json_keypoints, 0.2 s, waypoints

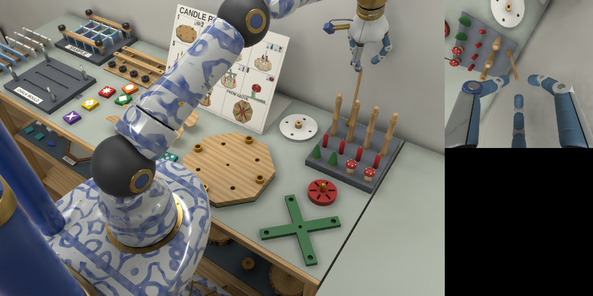R 710 -179 260, 20 1 -98, 98 1 20, 38, tips 0 -27 147, 23 13 147, -23 13 147. Base. Camera -183 -449 879, 52 46 -72, 60 -80 -8
{"arm": {"points": [685.4, -180.5, 377.6, 681.8, -179.6, 254.3, 738.1, -179.0, 266.0], "thumb": [0.0, -27.2, 146.5], "index": [23.1, 13.1, 146.6], "middle": [-23.1, 13.1, 146.6]}, "base": [0.0, 0.0, 0.000]}

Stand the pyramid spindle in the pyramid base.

{"arm": {"points": [685.5, -180.5, 373.3, 684.8, -179.6, 250.6, 735.4, -179.0, 261.1], "thumb": [0.0, -22.2, 146.5], "index": [19.1, 11.1, 146.6], "middle": [-19.1, 11.1, 146.6]}}
